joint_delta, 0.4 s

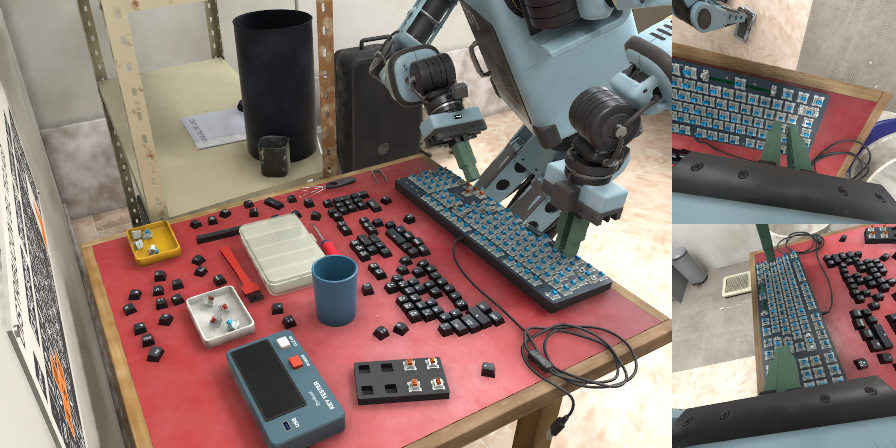R joints 67 -16 -84 94 50 -64 164, 193 305 824, -25 68 -69, 93 38 3, 0. L joints 92 137 -108 134 79 -49 19, 106 533 816, 5 -1 -100, -37 93 -3, 10. Torso joints 397. Base. Camera 507 1258 1346, -5 -84 -54, -100 8 -2

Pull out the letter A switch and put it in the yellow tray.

L500500500500500500500501 B504495505
